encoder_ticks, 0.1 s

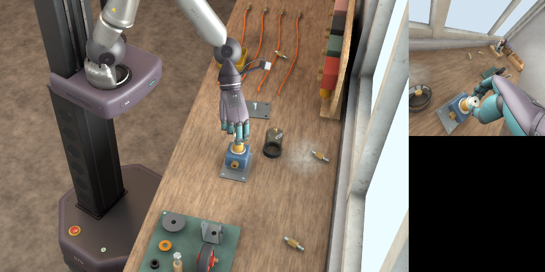R joints -46 25 -40 111 -27 31 78, 528 14 129, 0 1 -100, 70 -71 -1, 18, tips 15 31 124, 25 63 125, 6 66 126, -10 43 56, -22 42 51. Torso joints 682. Base. Camera 1037 -911 1179, -39 58 -71, 82 57 1
1530,2333,1588,3308,1738,2397,2936,18,15,31,124,25,63,125,6,66,126,-10,43,56,-22,42,51,682,0,0,2048

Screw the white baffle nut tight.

1496,2459,1545,3158,1873,2685,3176,3,20,57,114,22,49,120,6,50,119,-10,43,56,-21,42,51,682,0,0,2048
